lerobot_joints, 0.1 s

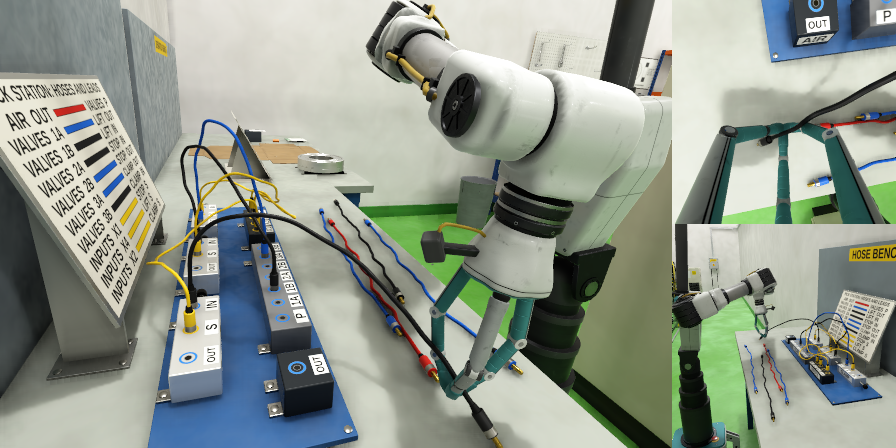R joints 116 -16 -109 72 -71 79 31, 444 254 48, 11 -9 -99, -61 -79 0, 0, tips 0 -6 198, 3 1 200, -5 2 199. Torso joints 275. Base. Camera 682 523 354, -29 -89 -35, -96 29 6
{"j1.pos": 116.0, "j2.pos": -16.2, "j3.pos": -108.6, "j4.pos": 72.3, "j5.pos": -70.7, "j6.pos": 78.6, "j7.pos": 31.1, "grip.pos": 0, "thumb_x.pos": 0.0, "thumb_y.pos": -5.9, "thumb_z.pos": 198.3, "index_x.pos": 2.8, "index_y.pos": 1.1, "index_z.pos": 200.1, "middle_x.pos": -4.8, "middle_y.pos": 1.6, "middle_z.pos": 199.1, "t1.pos": 275.4, "forward.pos": 0.0, "left.pos": 0.0, "turn_left.pos": 0.0}

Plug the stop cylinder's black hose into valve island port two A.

{"j1.pos": 115.4, "j2.pos": -16.0, "j3.pos": -108.8, "j4.pos": 72.5, "j5.pos": -70.9, "j6.pos": 78.0, "j7.pos": 31.0, "grip.pos": 12, "thumb_x.pos": 0.0, "thumb_y.pos": 9.1, "thumb_z.pos": 192.3, "index_x.pos": -20.2, "index_y.pos": -11.8, "index_z.pos": 188.0, "middle_x.pos": 16.2, "middle_y.pos": -9.3, "middle_z.pos": 189.2, "t1.pos": 275.5, "forward.pos": 0.0, "left.pos": 0.0, "turn_left.pos": 0.0}
